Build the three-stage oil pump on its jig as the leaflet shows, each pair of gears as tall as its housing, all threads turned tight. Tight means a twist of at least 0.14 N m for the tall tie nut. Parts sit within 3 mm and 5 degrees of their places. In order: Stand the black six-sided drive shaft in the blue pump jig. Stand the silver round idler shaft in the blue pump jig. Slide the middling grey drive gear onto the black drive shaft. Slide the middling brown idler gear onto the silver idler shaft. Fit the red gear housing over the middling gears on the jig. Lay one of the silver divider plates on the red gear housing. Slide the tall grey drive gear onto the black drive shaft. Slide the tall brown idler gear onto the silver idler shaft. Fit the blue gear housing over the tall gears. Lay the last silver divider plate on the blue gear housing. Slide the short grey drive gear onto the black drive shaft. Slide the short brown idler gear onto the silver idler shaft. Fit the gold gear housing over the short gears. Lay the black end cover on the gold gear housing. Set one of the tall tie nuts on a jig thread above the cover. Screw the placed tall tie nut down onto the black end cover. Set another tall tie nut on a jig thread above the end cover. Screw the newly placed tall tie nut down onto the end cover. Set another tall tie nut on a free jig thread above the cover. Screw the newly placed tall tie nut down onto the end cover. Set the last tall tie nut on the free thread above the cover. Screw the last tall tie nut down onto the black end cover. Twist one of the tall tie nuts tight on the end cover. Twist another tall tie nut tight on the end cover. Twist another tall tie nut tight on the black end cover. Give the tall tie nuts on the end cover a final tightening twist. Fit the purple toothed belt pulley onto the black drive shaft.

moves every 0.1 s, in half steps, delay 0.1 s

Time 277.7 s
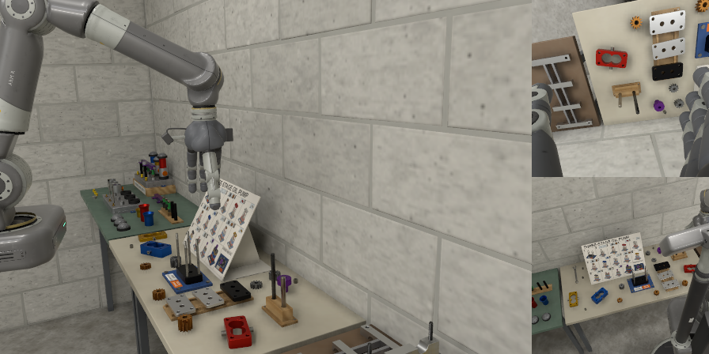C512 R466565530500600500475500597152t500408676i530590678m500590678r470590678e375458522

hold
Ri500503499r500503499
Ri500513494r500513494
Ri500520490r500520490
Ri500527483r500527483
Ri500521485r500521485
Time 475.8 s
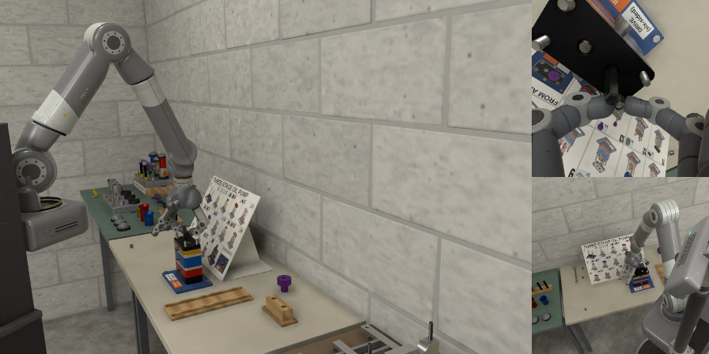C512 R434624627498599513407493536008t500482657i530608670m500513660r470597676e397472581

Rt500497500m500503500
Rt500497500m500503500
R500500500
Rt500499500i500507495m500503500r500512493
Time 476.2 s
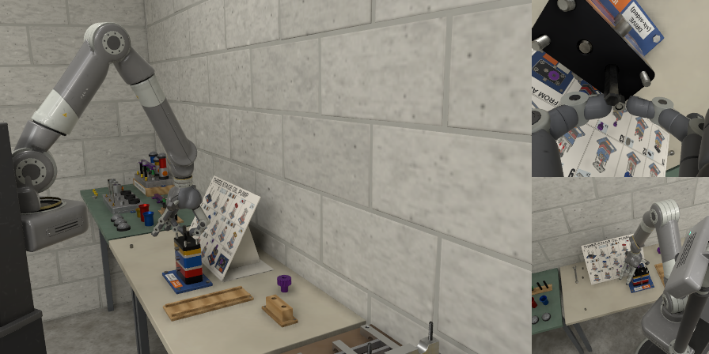C512 R434624627498599514407494536015t500478657i530608670m500517660r470598676e397472581

R500500500498500500500i500508494r500519488
R500500500492506500500r500520487e484498528
R500500498487514499500i500505496r500515489
R498500500485518497500i500505496r500509493
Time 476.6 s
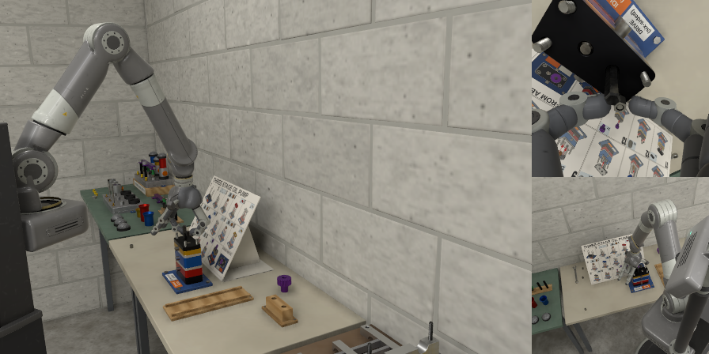C512 R434624627499600510408495539018t500478657i530613666m500519660r470617663e396472583

R497500497483516498500r500504496
R496500491488510501500i500505496r500504496
R492502485494506501500i500505496
R495500489i500505496r500505496
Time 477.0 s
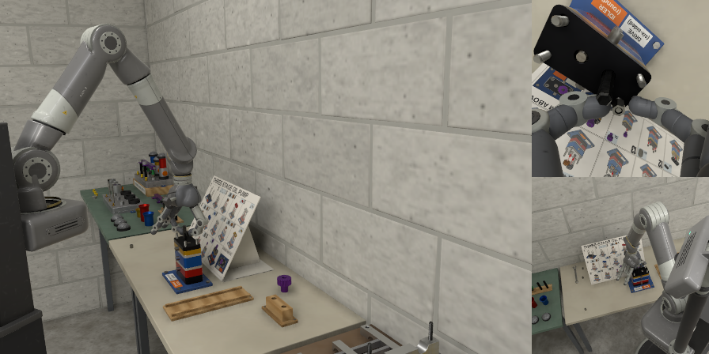C512 R433624626500600501412499548019t500478657i530616664m500519660r470621661e391472591

R497500497i500505496
Ri500505495
Rr500501499
R501498498i500504496
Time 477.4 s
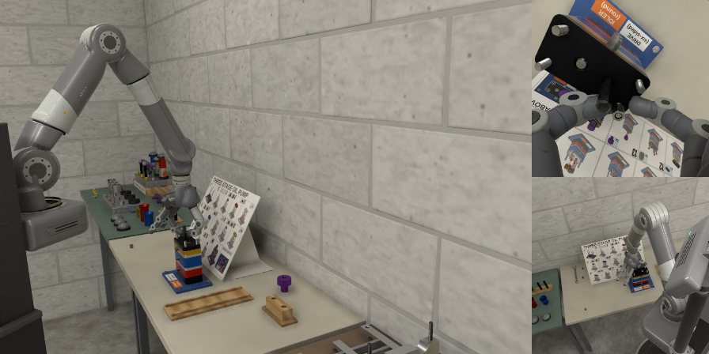C512 R432624624500600500413500549019t500478657i530621660m500519660r470625657e391472591

R513498493
R522500491
R521502501
R514500517
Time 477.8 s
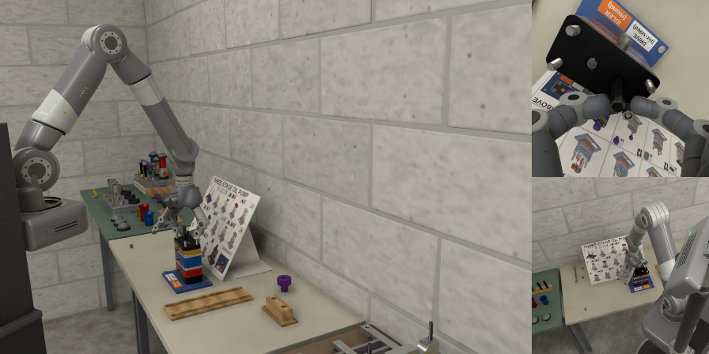C512 R435624623499600500413499549021t500478657i530621660m500522661r470625657e392472590

R519500526
R518500525m500495498
R491500525m500493498
R461500526m500494498
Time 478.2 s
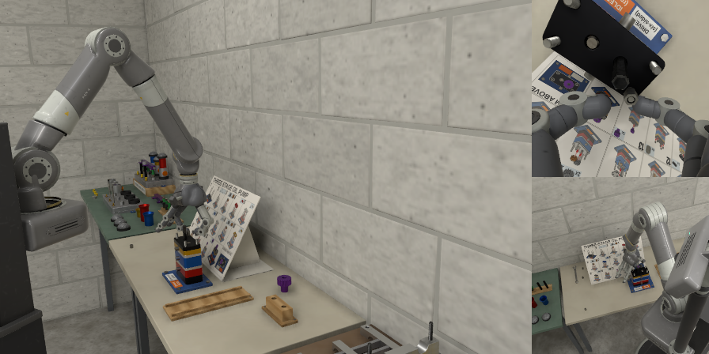C512 R438624628500600500413500549021t500478657i530621660m500522661r470625657e393474592

R463498509m500498499
R480498486m500501500
R481502474t500504499i500505496
R479502470
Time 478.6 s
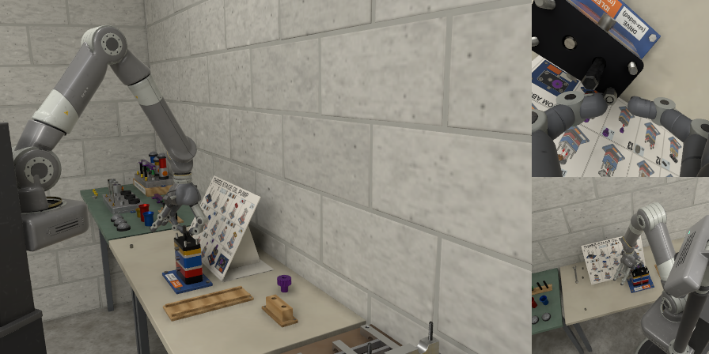C512 R432624629500600500413500549022t500474659i530621660m500518660r470625657e390473593

R504500472t500507498
R535500475t500507498i500501499
R539500493t500503499
R520500514500500500500t500499500
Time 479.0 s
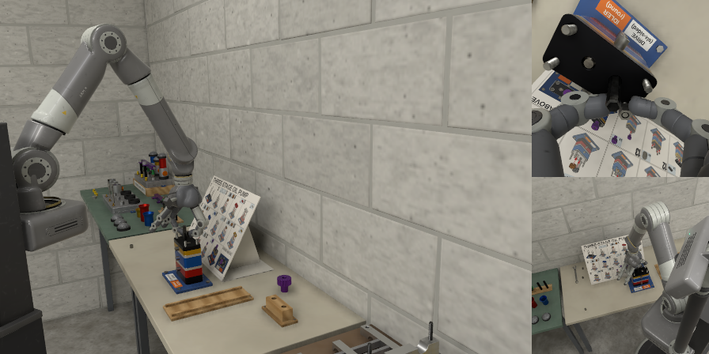C512 R435624623499600500413499549018t500480658i530625657m500521660r470625657e392472590

R516498525
R517500527m500495498
R492500527m500494498
R463500525m500494498
